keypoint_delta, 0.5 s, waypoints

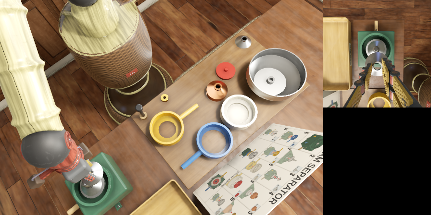R -289 677 53, -12 99 -10, -65 -1 76, 25. Camera 939, -10 94 34, 99 11 0

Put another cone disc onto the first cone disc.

R476501469488500505503500496
